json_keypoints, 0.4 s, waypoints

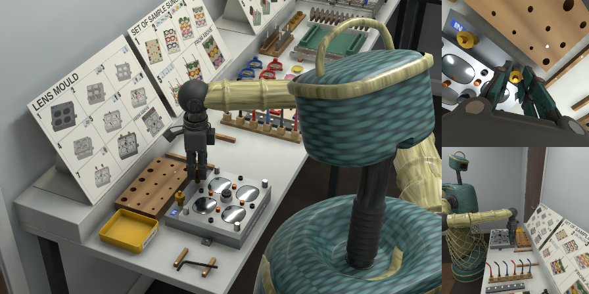R 791 -76 80, 0 0 -100, 86 -51 0, 23. Base. Camera -404 477 1115, 72 -37 -59, -47 -88 -1
{"arm": {"points": [791.3, -75.9, 200.5, 773.0, -64.7, 80.5, 809.9, -86.6, 80.5]}, "base": [0.0, 0.0, 0.000]}

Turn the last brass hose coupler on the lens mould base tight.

{"arm": {"points": [791.5, -75.5, 199.7, 789.5, -65.7, 79.7, 793.9, -85.3, 79.8]}, "base": [0.1, 0.1, 0.000]}
